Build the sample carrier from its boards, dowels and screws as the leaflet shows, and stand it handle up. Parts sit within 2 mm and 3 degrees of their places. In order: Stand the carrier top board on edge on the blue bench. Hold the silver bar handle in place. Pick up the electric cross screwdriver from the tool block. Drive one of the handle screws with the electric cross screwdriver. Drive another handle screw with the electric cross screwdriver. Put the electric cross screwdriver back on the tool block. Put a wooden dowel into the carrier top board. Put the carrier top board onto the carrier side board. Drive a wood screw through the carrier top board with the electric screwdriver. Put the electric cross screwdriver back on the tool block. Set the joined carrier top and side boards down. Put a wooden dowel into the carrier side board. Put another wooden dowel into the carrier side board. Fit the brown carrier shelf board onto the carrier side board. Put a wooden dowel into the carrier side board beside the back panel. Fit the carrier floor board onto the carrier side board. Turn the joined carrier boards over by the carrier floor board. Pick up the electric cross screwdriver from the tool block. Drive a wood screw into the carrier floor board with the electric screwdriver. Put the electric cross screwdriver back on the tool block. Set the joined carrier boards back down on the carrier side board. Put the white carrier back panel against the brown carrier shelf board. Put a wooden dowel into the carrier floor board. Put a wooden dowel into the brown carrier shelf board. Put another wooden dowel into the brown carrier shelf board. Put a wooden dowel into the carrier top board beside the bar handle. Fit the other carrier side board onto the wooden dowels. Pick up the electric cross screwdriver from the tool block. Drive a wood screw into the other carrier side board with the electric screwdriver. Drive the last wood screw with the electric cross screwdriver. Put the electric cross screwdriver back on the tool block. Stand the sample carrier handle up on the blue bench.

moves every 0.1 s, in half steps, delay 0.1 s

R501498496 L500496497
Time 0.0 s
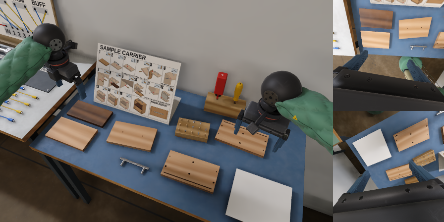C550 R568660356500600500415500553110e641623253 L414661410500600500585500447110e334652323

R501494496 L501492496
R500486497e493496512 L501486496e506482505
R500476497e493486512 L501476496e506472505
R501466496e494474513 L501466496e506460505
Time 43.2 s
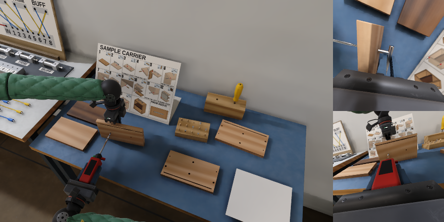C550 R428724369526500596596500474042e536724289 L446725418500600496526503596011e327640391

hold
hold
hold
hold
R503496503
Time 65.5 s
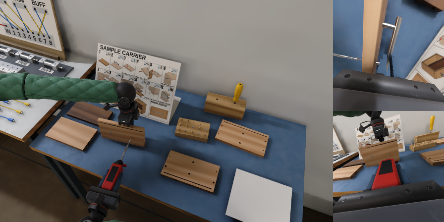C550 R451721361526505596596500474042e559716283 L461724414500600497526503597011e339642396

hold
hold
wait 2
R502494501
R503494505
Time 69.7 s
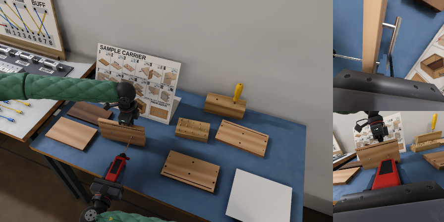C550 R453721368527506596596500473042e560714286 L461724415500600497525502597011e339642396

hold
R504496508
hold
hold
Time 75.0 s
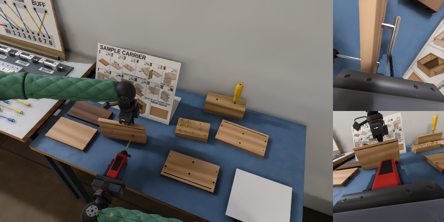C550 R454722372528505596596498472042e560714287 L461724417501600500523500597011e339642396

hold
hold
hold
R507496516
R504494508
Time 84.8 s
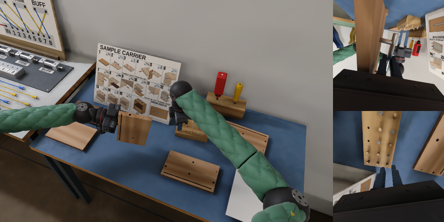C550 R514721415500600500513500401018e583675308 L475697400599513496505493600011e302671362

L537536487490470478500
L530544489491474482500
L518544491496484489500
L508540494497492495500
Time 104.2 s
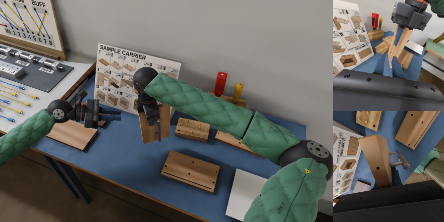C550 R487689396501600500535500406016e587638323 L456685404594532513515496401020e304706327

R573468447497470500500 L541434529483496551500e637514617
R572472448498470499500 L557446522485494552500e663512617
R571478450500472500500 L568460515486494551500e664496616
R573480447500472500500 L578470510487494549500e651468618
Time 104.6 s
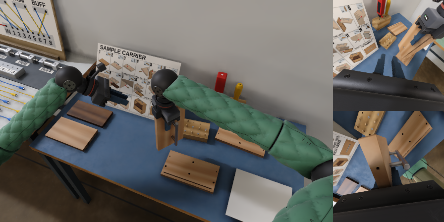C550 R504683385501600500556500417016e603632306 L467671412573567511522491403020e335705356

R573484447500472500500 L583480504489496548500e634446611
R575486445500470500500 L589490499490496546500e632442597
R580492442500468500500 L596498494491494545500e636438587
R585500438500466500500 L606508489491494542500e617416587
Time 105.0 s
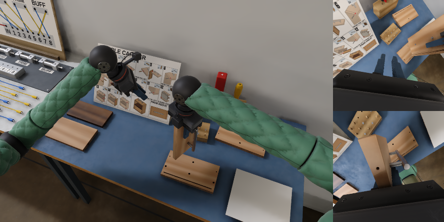C550 R517682375500600500571500429016e611630295 L483670413550586507528492404020e355696372

R585506438500466500500 L602514486493494536500e592392587
R581512440500466500500 L598520485495494535500e580382579
R577520442498468499500 L594526484496496530500e584384568
R573528447500470497500 L597528484494496529500e597388555
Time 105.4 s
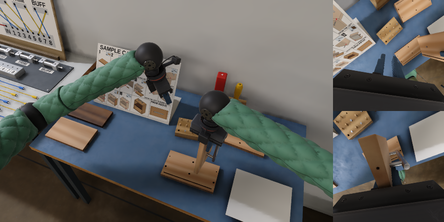C550 R538685361499600500587500451016e623628268 L508675410522598504534497406020e380670394

R563536453501474498500 L594530484494496526500e610412534
R543544468500482500500 L599528481494496526500e625420521
R518546484500492500500 L588526482495496525500e620434509
R502530494 L557516488497496516500e585460501
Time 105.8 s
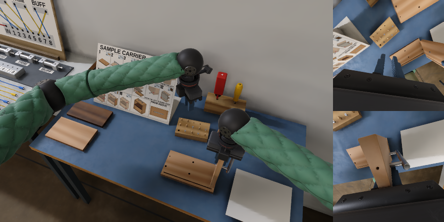C550 R548695354499600500593501464016e626630257 L527681406502600501538500407020e402652399

Le538488498
R494492501
hold
hold
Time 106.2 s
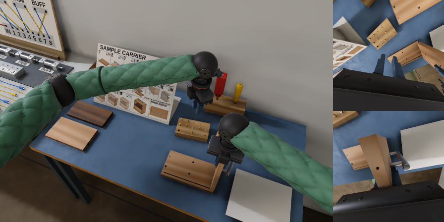C550 R547697354500600500593500464016e626631256 L530682406499600500539501408020e406650399

hold
R500498500
hold
R496494502
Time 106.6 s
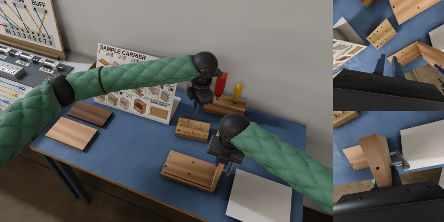C550 R548697354499600500593500464016e626631256 L530682406499600500539501408020e406650399

hold
hold
hold
R497504497501498498500
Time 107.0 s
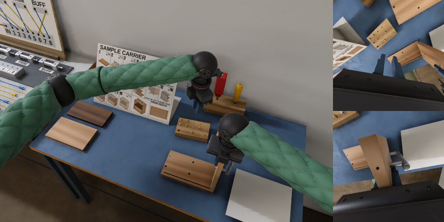C550 R548697355500600500593500464016e626631257 L530682406500600500539500408020e406650399

R495512496
R495512496
R497506497
R497502500
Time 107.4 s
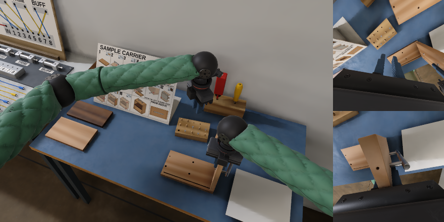C550 R547700354500600500593500464016e626632257 L530682406499600500539500408020e406650399

R496502499
hold
R497498497500498500500
hold
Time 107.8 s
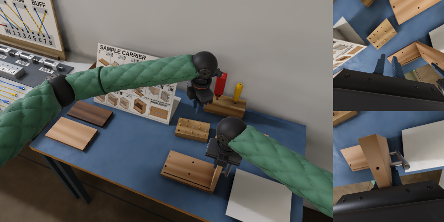C550 R547701354500600501594500465016e626632257 L530682406500600500539500408020e406650399

hold
R496502499500502500500
R494506498
R494510498
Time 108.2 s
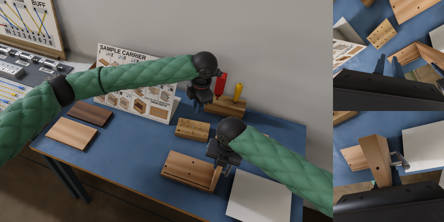C550 R547701354500600501593500464016e626633257 L530682406500600500539500408020e406650399

R494512498
R496516499
R496520499
R494524498
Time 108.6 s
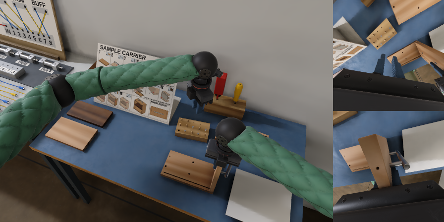C550 R547702354500600500593500464016e626633257 L530682406500600500539501408020e406650399

R494530498
hold
hold
hold
hold
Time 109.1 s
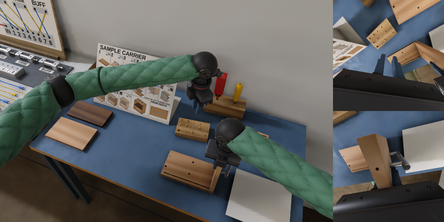C550 R547703355501600500593499464016e626634258 L530682406500600500539500408020e406650399

R495520496
R495514496
R494508498
R494502498
hold
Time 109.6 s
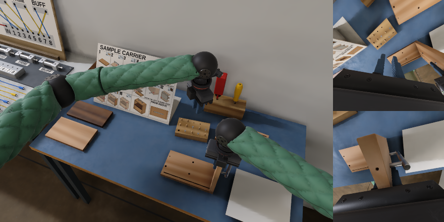C550 R547703355501600500593500464016e626634257 L530682406499600500539500408020e406650399

hold
R497494497501500498500
hold
hold
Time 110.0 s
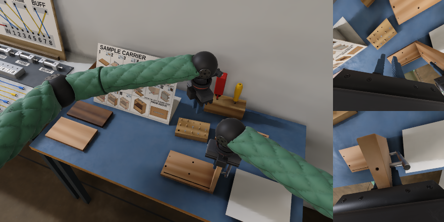C550 R547703354500600500593500464016e626634257 L530682406500600500539500408020e406650399

hold
R496500499500500500514 L477496494e486484507
R493502499499500502500 L456498490e467470514
L445498488e456480513
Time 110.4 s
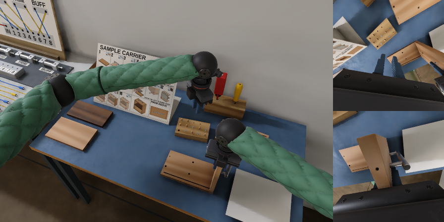C550 R547703354500600500593500464016e626634257 L529682406499600500539501408020e404649400

R493500499 L448498488
R498498499 L451498487
R498488499 L451496487
R498454499 L451498487
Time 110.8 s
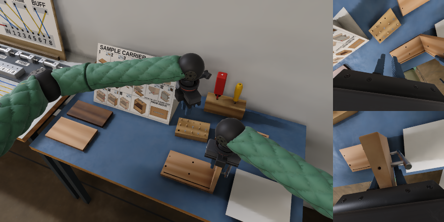C550 R546702354500600500593500464030e626634257 L518682403500600501539501408020e393647402

R498420499 L448496485
R497406497 L448498485
R497404500500500500528 L449498486
R500408516500508500500e499468520 L449498489
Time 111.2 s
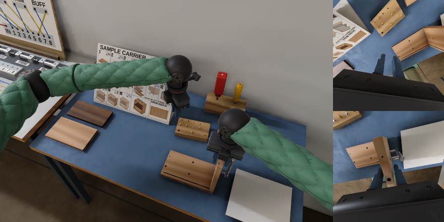C550 R547687354500600500593500464030e627627257 L507682400500600501539501408020e381648402

R506414536500516500500e495470535 L449496489
R509428567500528500500e486472561 L448496488
R511444590500540500500 L448500488
R514452605500546500500 L448498488
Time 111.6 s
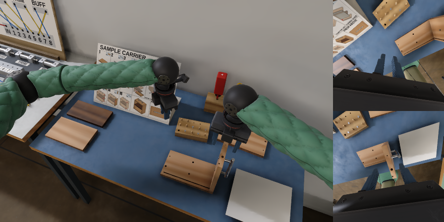C550 R548671364499600501587501451058e625621266 L497682398500600501539501408020e371649401

R515456607500548500500 L451498487
R515464607498548499500 L469496490
R516470609498550499500e463494589
R516478609501548498500e459494586 L498496496
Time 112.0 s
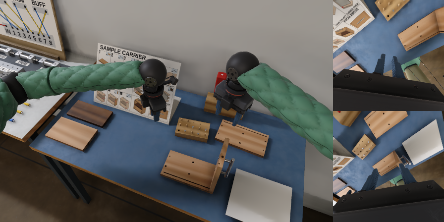C550 R552663387499600499565500424058e619619282 L489682396500600500539501408020e365649400

R517484611501550498500e454496589
R516490612501550498500e449498593
R514496611501550498500e444504592
R514500611501550498500e440504591
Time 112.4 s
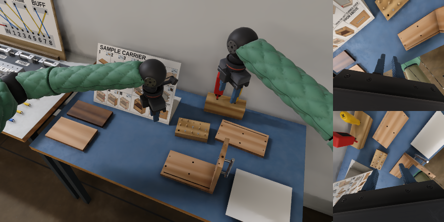C550 R556661410499600499535500406058e610618299 L489682396499600500539500408020e365649400

R516508612501550498500e433506593
R516516609501550498500e427510593
R516522609501550498500e419512597
R516532609501548498500e413514592
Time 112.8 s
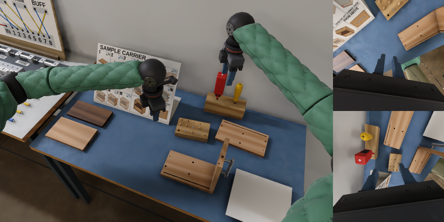C550 R559663434498600499499499400058e597618315 L489682396500600500539500408020e365649400

R515538604503546497500e406518594
R511552580503536497500e417526574
R507558548501522498500e435532553
R505542522501512498500e455526532
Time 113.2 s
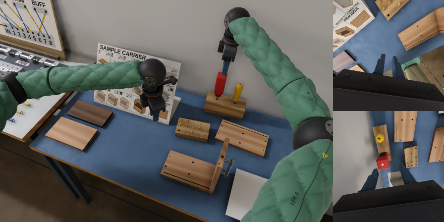C550 R562672453499600499470499405058e584621328 L489682397500600500539500408020e365649400

Re471514520
hold
hold
hold
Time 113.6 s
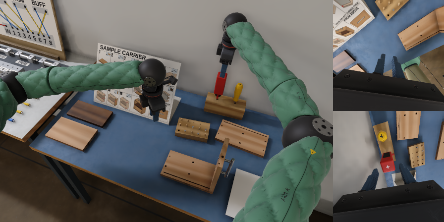C550 R562676455499600500467499406058e583622329 L489682396500600500539500408020e365649400

hold
L500498500
hold
hold
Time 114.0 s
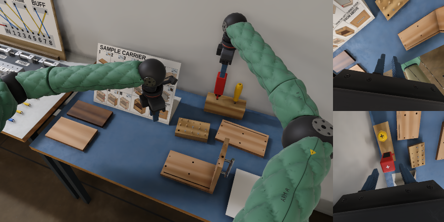C550 R562676455499600499467499405058e583622329 L489682397500600500539500408020e365649400

hold
R498532499501496498500
R497572500501494498500
R497600500
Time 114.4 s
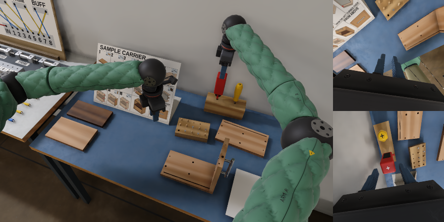C550 R562684455500600500470500405058e582626329 L489682396500600500539500408020e365649400

R498598499e466552519
R498580496e469540518
R500546497
R500516497
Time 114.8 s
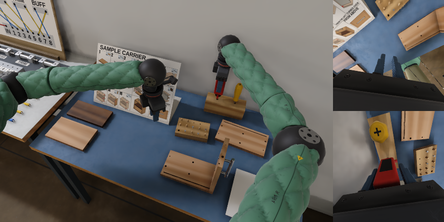C550 R562701456500600500470500405058e581633329 L489682397500600500539500408020e365649400

R498502496
hold
R500498497500500500460
R500498497500500500460
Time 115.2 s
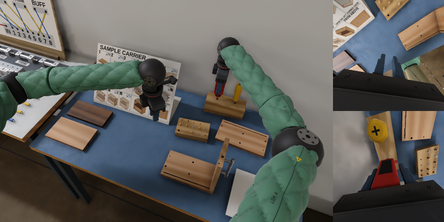C550 R562701456500600500470500405058e581634329 L489682396500600500539500408020e365649400

R500498497500500500460
R500496497500500500460
R500496497500500500490
R500496497501500498490
R498496496501500498490
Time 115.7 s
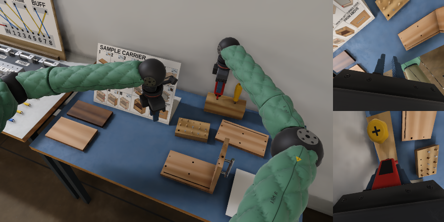C550 R562701456500600500470500405042e581634329 L489682397500600500539500408020e365649400

R500496497
hold
hold
hold
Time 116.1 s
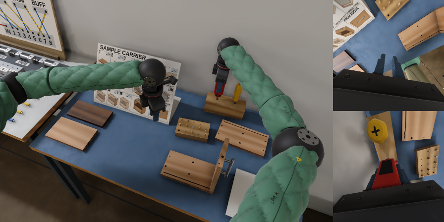C550 R562701456500600500470500405042e581634329 L489682397500600500539500408020e365649400

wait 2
R501494496
hold
L500498497
hold
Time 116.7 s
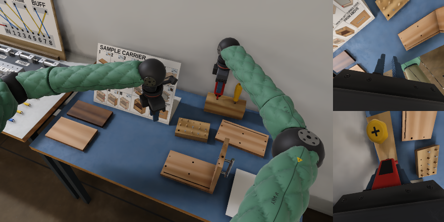C550 R562701455500600500470500405042e581634329 L489682397500600500539500408020e365649400

hold
R500458497 L523492485500492500510e529490506
R498424499 L546486473500482500500e550464515
R500404497 L559482466500478500500e564468514
R501404493 L561482468500478500500e569488508
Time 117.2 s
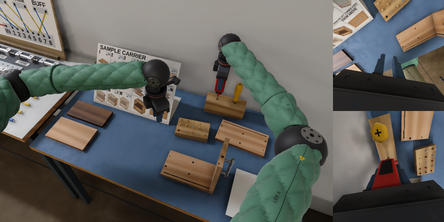C550 R562692456500600500470500405042e582628329 L495681394500600500546500411030e373643403

R512406473 L559484466500478500500
R523414451 L558484468501478498500
R529420433499502502500 L559484466501478498500e567494501
R532424428 L559484466500478500500e566468505
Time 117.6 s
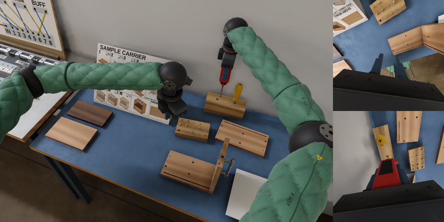C550 R565675449501600501470501405042e591621321 L508678387500600500560500420030e386643403

R535430420499502502500 L558484468500478500500e564466504
R535438417500502500500 L555484468500478500500e564486498
R539448413498504499500 L555484468498478499500e566502493
R539462410 L554484470501480498500e565502491
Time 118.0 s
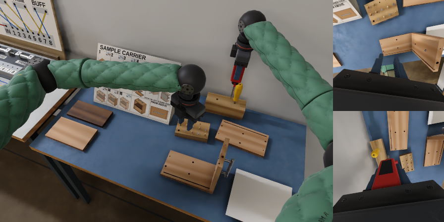C550 R573662433501600501468501405042e605617306 L520675380499600500572501431030e400637403

R540478406499502502500 L553484471501480498500
R541490404499502502500e545508428 L555484468500478500500
R542506402499504502500e543510424 L558484468498478499500
R543518405e540514421 L557482466501478498500
